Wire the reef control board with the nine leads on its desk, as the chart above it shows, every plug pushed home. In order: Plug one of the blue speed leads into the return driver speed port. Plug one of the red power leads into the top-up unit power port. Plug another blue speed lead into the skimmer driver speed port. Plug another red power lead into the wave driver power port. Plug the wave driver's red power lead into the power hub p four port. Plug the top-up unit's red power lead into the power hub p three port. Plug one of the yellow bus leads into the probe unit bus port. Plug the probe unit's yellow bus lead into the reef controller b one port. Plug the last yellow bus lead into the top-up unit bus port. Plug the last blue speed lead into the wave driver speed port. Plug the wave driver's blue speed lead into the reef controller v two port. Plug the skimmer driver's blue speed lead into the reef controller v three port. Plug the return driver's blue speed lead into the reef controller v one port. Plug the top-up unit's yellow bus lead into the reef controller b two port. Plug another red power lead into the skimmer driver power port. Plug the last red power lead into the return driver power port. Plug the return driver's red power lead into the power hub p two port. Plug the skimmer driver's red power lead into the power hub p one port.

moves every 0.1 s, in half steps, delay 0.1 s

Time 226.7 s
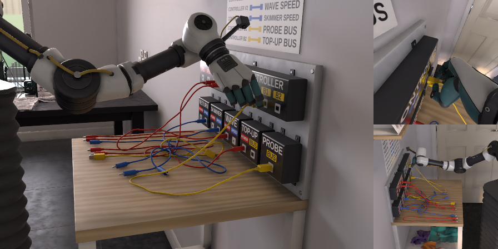C515 R541546462546588513527500404003t515534606i518561609m506545563r490542557l478541551e441534456

hold
hold
R506498508500498500500
R501500504
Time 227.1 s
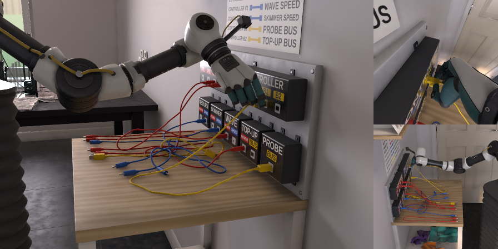C515 R542546462547588512526500403003t514534606i518561609m506545563r490542556l478542551e442534457

R495500504
R494500502
hold
R497500502
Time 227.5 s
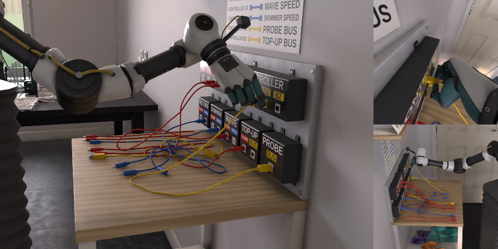C515 R542546463547587513527500404004t515534606i518560609m506545563r490542556l478542551e441534455

hold
hold
Rt503513493i503486492
Rt499500500i500499500
Rt499497500i498502500
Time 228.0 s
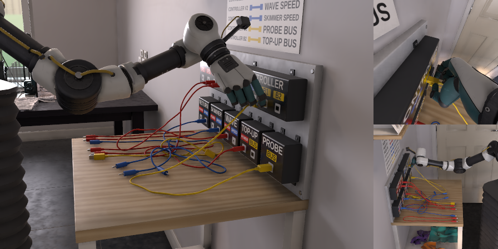C515 R541546462546588513527500404003t517534606i522560609m506545563r490542556l478542551e441534455

Rt499495500i497504500
Rt499491501i498509499m500499503r500499502l500499501
Rt500493501i498508499m500499506r500497503l501497503
Rt501497500i499504499m500500506r500499506l500499504
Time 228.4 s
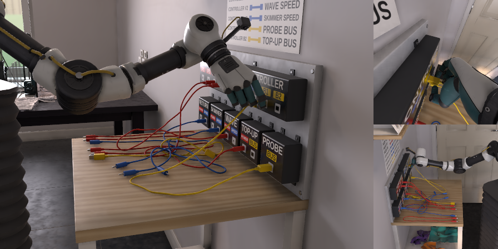C515 R542547463546588513527500404014t515526607i518567608m506544565r490541557l478541551e441534455

Rm500500506r500499504l500499503
R489484498i500499500m500500505r500500503l501499505
R477464492t501500500r500500502
R457452489m500500502r500500502l501500504
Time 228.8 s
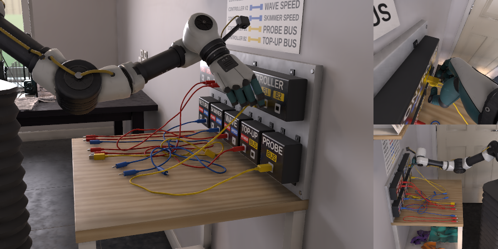C515 R541545463546588513527500404016t516525606i517569608m506544573r490540562l479539557e441534455

R435454493r500500502l500500502
R427484511501500502500r500500502
R434526536r500500502
R447560553502498503500
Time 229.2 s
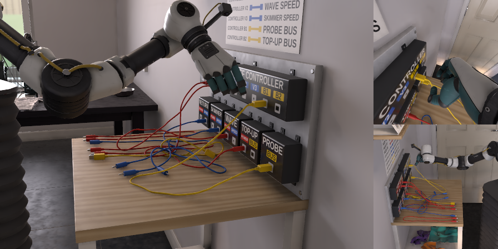C515 R529540463547587513527500404016t517525607i517569608m506544574r490540565l479539560e438533443

R455572560504496502500
R459572559505496504500
R458572558505498504500
R464570559505498504500
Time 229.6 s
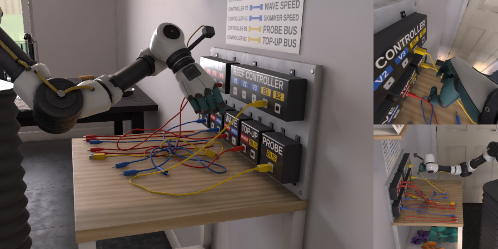C515 R520554475545588516529503404016t517525607i517569608m506544574r490540566l479539560e431543448

R470574561505498506500
R479574563504498509500
R484576563505500511500
R489568553504500509500
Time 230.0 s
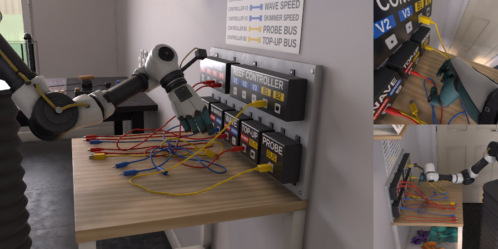C515 R515570487540590520530508405016t517525607i517569608m506544574r490540566l479539560e424553460

R491554531
R493534515
R495514504
R497500500500500500500
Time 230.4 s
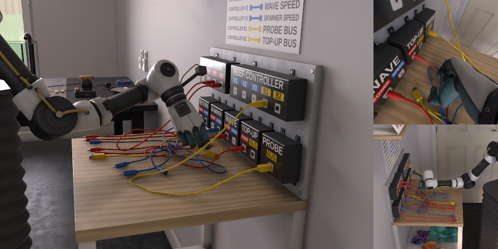C515 R514580493537591521529510405016t517525607i517569608m506544574r490540566l479539560e421556469

hold
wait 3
R498494501
hold
R497494500
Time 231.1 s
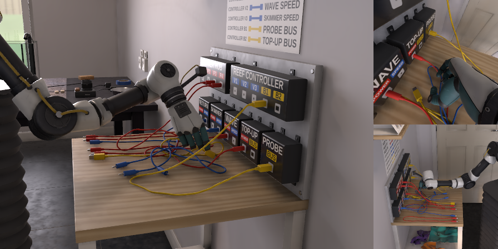C515 R514581493537591521529510405016t517525607i517569608m506544574r490540566l479539560e421556469

hold
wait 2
R493514510499502496500
R489530523497504492500
R487532539495506494500
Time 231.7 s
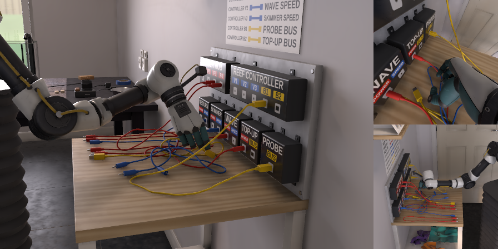C515 R514581494538590520529509405016t517525607i517569608m506544574r490540566l479539560e420556469

R494518549494508495500
R507510547
R522506536
R527508523
